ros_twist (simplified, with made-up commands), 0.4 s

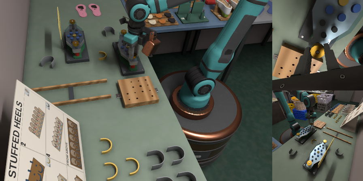R 391 -219 864, 0 0 -100, -99 -17 0, 27. Camera 1024 349 1512, -53 -44 -72, -70 72 7

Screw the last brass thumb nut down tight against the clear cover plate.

twist: {linear: {x: 0.002, y: 0.000, z: 0.000}, angular: {x: 0.00, y: 0.00, z: -1.95}}
gripper: {position: 0.014}
